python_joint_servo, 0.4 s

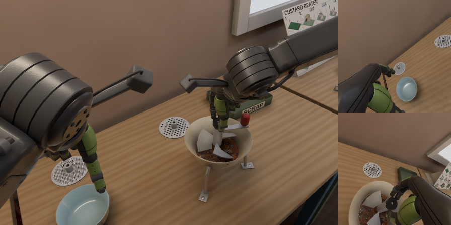R joints 129 31 -115 112 -97 85 -73, 479 -144 197, 1 1 -100, 86 -51 0, 32, tips 15 24 124, 24 71 125, 6 70 125, -10 40 63, -22 40 58. L joints 107 46 -72 111 78 -98 62, 470 174 281, 0 0 -100, -100 0 0, 96, tips 15 12 123, 23 -106 124, 6 -106 125, -10 -40 66, -21 -39 60. Torso joints 283. Base. Camera 161 184 590, 67 -39 -62, -55 -83 -7
right.servo_j([2.257, 0.547, -2.014, 1.962, -1.690, 1.479, -1.267])
right.gripper.move(0.032)
right.move_thumb(0.015, 0.024, 0.124)
right.move_index(0.024, 0.071, 0.125)
right.move_middle(0.006, 0.070, 0.125)
right.move_ring(-0.010, 0.040, 0.063)
right.move_little(-0.022, 0.040, 0.058)
left.servo_j([1.870, 0.805, -1.262, 1.931, 1.367, -1.704, 1.075])
left.gripper.move(0.096)
left.move_thumb(0.015, 0.012, 0.123)
left.move_index(0.023, -0.106, 0.124)
left.move_middle(0.006, -0.106, 0.125)
left.move_ring(-0.010, -0.040, 0.066)
left.move_little(-0.021, -0.039, 0.060)
torso.move(0.283)
base.move(0.000, 0.000, 0.000)

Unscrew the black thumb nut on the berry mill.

right.servo_j([2.201, 0.271, -2.070, 1.581, -1.328, 1.831, -0.630])
right.gripper.move(0.031)
right.move_index(0.024, 0.070, 0.126)
right.move_middle(0.006, 0.071, 0.125)
right.move_ring(-0.010, 0.040, 0.065)
right.move_little(-0.021, 0.040, 0.058)
left.servo_j([1.871, 0.806, -1.261, 1.931, 1.368, -1.705, 1.076])
left.move_ring(-0.010, -0.041, 0.066)
